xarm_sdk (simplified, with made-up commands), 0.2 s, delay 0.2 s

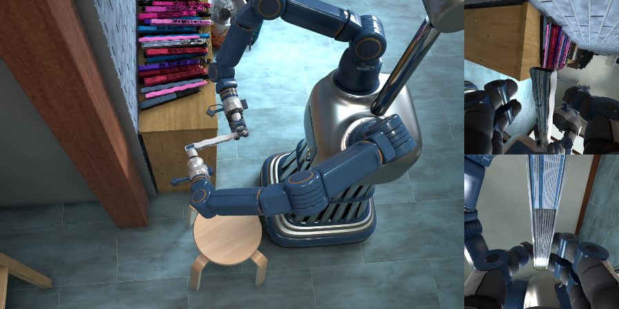R 435 24 934, -22 96 -19, -9 -21 -97, 14, tips 0 -19 115, 15 18 118, -15 17 117. L 590 111 936, 12 -86 -49, 22 -46 86, 54, tips 0 39 116, 15 -37 117, -15 -37 117. Camera 578 726 2392, -7 -39 -92, -100 8 4
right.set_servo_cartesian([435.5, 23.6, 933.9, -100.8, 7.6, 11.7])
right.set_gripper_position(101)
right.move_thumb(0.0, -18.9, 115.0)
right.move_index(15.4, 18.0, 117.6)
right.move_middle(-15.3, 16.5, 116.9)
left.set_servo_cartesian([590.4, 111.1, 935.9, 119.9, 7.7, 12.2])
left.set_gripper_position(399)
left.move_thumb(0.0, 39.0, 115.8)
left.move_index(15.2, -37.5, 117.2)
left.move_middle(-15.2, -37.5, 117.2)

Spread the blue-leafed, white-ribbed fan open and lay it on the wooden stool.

right.set_servo_cartesian([435.5, 23.6, 934.0, -100.8, 7.5, 11.7])
right.set_gripper_position(0)
right.move_thumb(0.0, -1.9, 104.0)
right.move_index(15.4, 0.9, 107.6)
right.move_middle(-15.3, 2.5, 108.3)
left.set_servo_cartesian([593.2, 94.1, 930.4, 119.8, 7.1, 12.1])
left.set_gripper_position(398)
left.move_thumb(0.0, 38.6, 115.9)
left.move_index(15.2, -37.1, 117.6)
left.move_middle(-15.2, -37.1, 117.6)
